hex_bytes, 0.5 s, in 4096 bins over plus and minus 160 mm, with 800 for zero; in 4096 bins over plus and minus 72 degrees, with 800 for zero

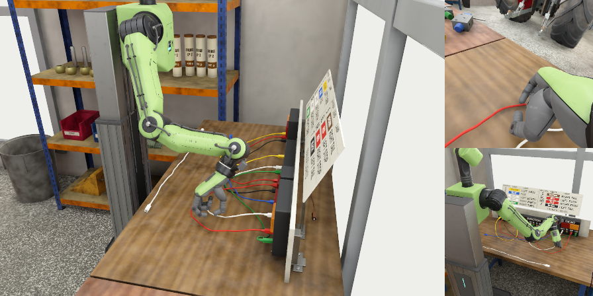R -35 665 887, 10 94 -32, -99 6 -14, 7, tips 17 31 107, 18 63 108, 6 43 74, -10 40 66. Base. Camera 697, 0 44 90, 100 0 0

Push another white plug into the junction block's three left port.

7808827F37F58A28DAEB6800800800800800800800800800800800800800800800
